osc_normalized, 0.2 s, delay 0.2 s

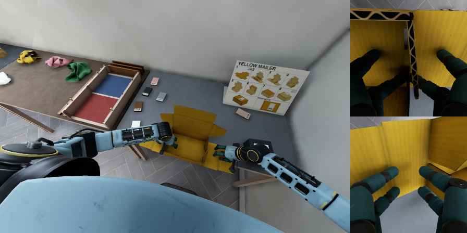R 387 -154 847, 13 46 -88, 5 88 47, 29, tips 18 -22 131, 19 23 131, -19 23 131, -19 -22 131. L 384 140 820, 16 0 -99, 0 100 0, 82, tips 19 49 131, 19 -49 131, -19 -8 125, -19 7 125. Base. Camera 119 19 1548, 52 15 -84, 28 -96 0

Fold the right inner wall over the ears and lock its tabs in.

[-0.242, -0.106, -0.055, -0.121, -0.287, -0.008, 0.48, 0.000, 0.000, 0.000, 0.000, 0.000, 0.000, 0.000, 0.000, 0.000, 0.000, 0.000, 0.000, 0.000, 0.000, 0.000, 0.000, 0.000, 0.000, -0.42, 0.000, 0.000, 0.000, 0.000, 0.000, 0.000, 0.000, 0.000, 0.000, 0.000, 0.000, 0.000, 0.000, 0.000, 0.000]
